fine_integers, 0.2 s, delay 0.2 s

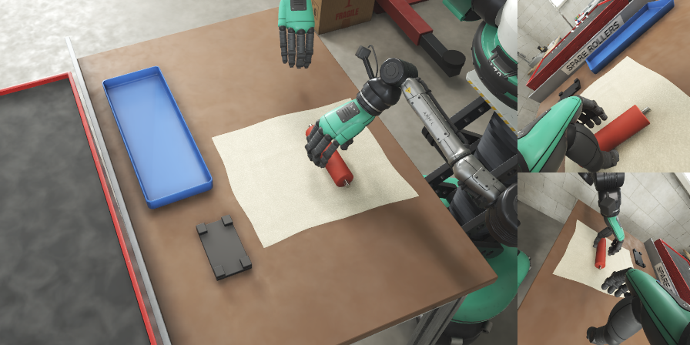R 482 -244 108, 0 1 -100, 31 95 1, 68, tips 15 6 124, 21 88 125, 4 89 125, -12 89 122, -28 91 108. L 521 -10 39, 5 -1 -100, -100 3 -5, 53, tips 15 -12 125, 21 -81 126, 4 -80 125, -12 -81 122, -28 -83 109. Base. Camera 943 646 948, -23 -57 -79, -93 37 0
48239,-24442,10819,4933,31016,119,6778,1522,589,12446,2082,8840,12532,419,8893,12522,-1230,8930,12157,-2773,9148,10844,52073,-953,3917,-21686,22262,-624,5344,1523,-1214,12452,2093,-8066,12551,388,-8050,12549,-1246,-8122,12183,-2751,-8316,10902,0,0,0

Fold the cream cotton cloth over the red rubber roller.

45895,-22231,9416,4927,31008,118,5910,1522,1129,12452,2079,8454,12534,421,8625,12523,-1228,8339,12157,-2783,8594,10920,50186,894,7425,-19272,24455,-497,5350,1530,-1168,12449,2089,-8085,12552,392,-8056,12544,-1243,-8141,12184,-2751,-8312,10904,-2,13,0
